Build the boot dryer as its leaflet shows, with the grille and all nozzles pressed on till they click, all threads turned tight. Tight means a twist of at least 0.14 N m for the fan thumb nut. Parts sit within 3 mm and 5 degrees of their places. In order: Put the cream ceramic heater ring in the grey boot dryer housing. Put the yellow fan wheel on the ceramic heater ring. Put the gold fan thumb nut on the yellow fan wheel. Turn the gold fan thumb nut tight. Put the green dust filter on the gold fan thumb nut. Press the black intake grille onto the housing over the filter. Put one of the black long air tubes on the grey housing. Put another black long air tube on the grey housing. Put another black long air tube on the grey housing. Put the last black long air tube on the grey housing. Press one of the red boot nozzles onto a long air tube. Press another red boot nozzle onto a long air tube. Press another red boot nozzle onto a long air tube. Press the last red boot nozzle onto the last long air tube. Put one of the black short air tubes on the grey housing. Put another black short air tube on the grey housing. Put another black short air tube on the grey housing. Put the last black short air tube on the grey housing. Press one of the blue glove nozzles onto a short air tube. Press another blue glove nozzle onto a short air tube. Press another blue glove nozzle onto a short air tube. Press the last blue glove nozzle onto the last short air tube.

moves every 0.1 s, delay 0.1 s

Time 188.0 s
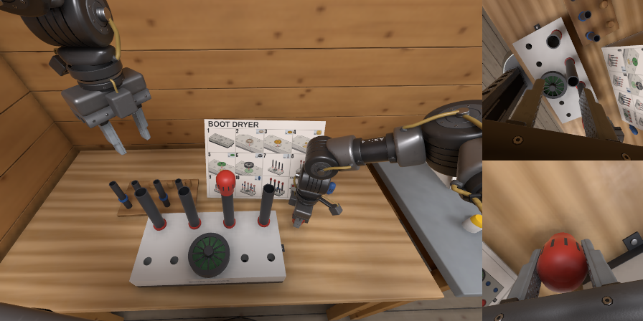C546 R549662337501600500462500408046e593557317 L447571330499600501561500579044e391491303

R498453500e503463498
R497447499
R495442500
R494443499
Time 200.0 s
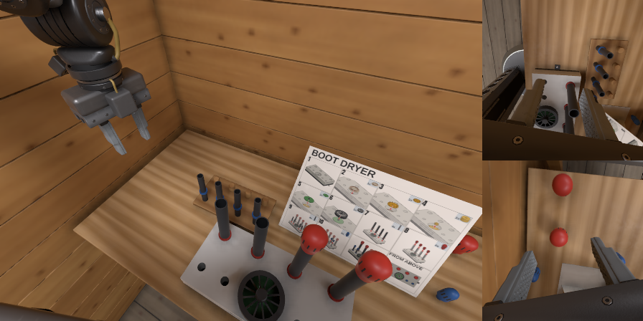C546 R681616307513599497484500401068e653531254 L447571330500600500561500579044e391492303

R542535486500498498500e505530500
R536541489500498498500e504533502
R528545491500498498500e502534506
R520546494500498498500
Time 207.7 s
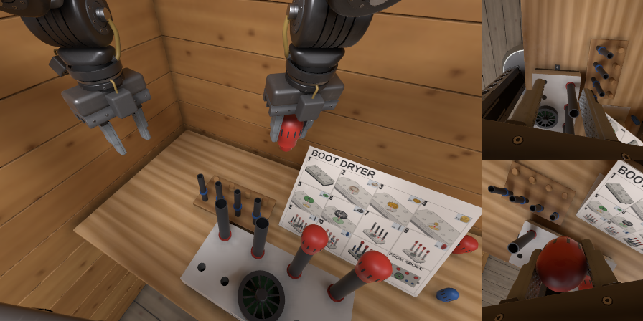C546 R521568332496599517598500520047e582489295 L447571330500600500561500579044e391492303

R446498482500486501500
R448509483500487501500e460502503
R453522485500486500500e462510508
R461536488500486500500e470522517
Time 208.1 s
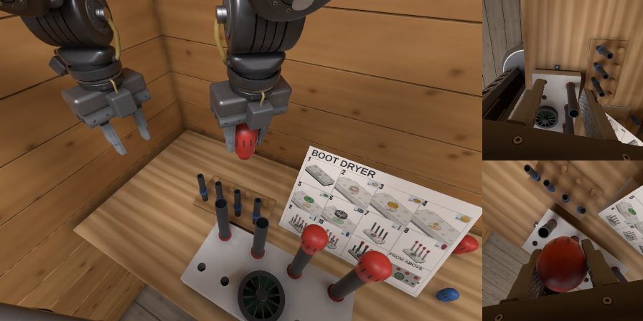C546 R499569325493598516592501539047e565487296 L447571330500600500561500579044e391491303

R471545491500486501500
R483548494500488501500
R491546497500489501500
R496539497500491500500
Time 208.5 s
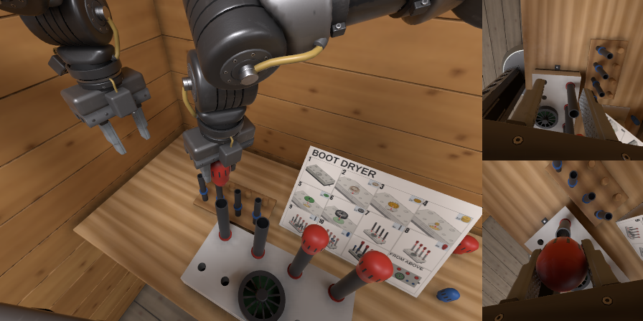C546 R488586322490599514583501555047e555497303 L447571330500600500561500579044e391491303

R498532498500492500500
R499521499
R500514500
R501506500
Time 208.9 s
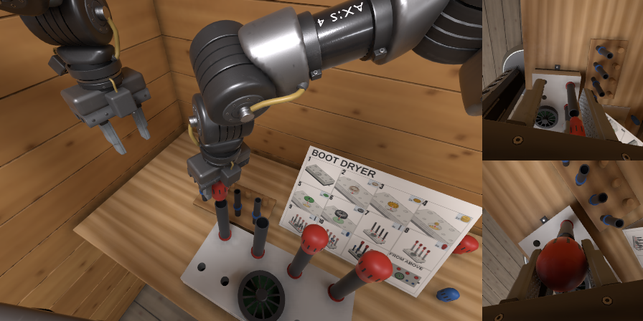C546 R487598321489599513578501562047e553506308 L447571330500600500561500579044e391491303

hold
hold
hold
hold
R500507500
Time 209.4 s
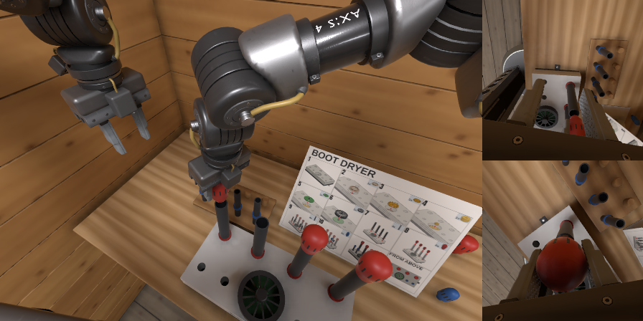C546 R487599321488598513578501562047e553507309 L447571330500600500561500579044e391491303

R500514499
R500516499
R500511500
R500509500
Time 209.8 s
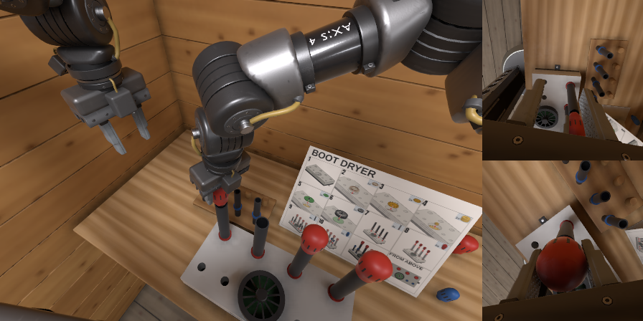C546 R487603321489599513578501562047e552510310 L447571330500600500561500579044e391491303

R500510499
R500511499
R500512500
R500512500
